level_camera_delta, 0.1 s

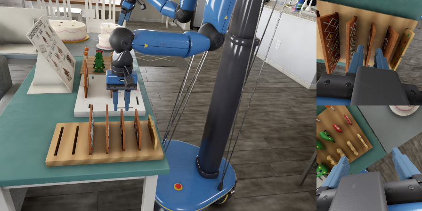R -178 296 1472, -29 94 17, 23 -10 97, 94. L -87 418 697, 0 100 0, 98 0 18, 26. Base. Camera 549, 5 50 86, 100 -9 0

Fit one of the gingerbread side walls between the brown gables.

R500500500 L508508475500500500500 B500500500
